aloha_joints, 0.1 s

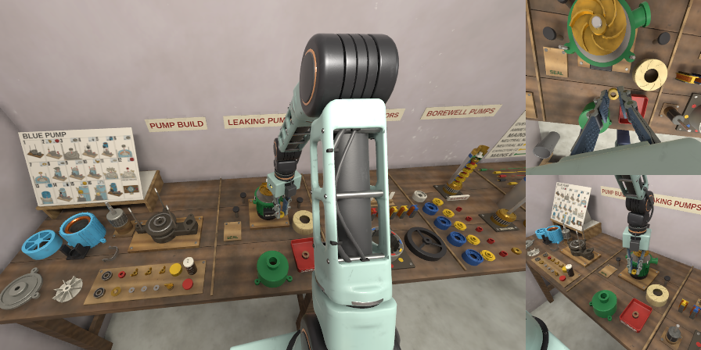R joints 8 33 2 111 -2 36 -21, 484 -44 151, 0 0 -100, 29 -96 0, 21. Torso joints 436. Base. Camera 2 119 779, 73 -14 -66, -19 -98 0
[0.132, 0.574, 0.043, 1.941, -0.042, 0.629, -0.361, 0.15, 0.436, 0.000, 0.000, 0.000]

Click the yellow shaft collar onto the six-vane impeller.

[0.112, 0.565, 0.049, 1.793, -0.038, 0.790, -0.343, 0.00, 0.436, 0.000, 0.000, 0.000]
